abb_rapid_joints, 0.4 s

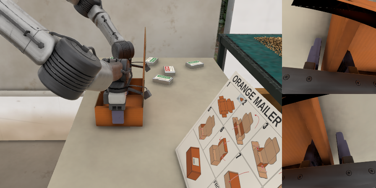R joints 53 27 -95 94 53 -78 82, 421 -113 38, -1 -11 -99, -14 -98 11, 29. L joints 55 29 -98 87 58 -66 59, 459 132 26, 0 0 -100, -14 -99 0, 30. Torso joints 485. Base. Camera 390 -912 539, 12 88 -46, 99 -13 1
T_ROB_R: MoveAbsJ [52.6,27.3,-95.2,93.6,52.7,-77.8,82.2], vmax, fine, tool0;
T_ROB_R: g_MoveTo 29.1;
T_ROB_L: MoveAbsJ [55.4,29.3,-97.5,87.3,58.5,-65.7,59.1], vmax, fine, tool0;
T_ROB_L: g_MoveTo 30.5;
Set_torso [485.4];
Set_base [0.0,0.0,0.0];

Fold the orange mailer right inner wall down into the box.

T_ROB_R: MoveAbsJ [53.2,22.8,-98.7,87.8,52.7,-83.2,83.2], vmax, fine, tool0;
T_ROB_R: g_MoveTo 29.6;
T_ROB_L: MoveAbsJ [54.7,28.8,-97.8,85.8,58.5,-65.0,58.5], vmax, fine, tool0;
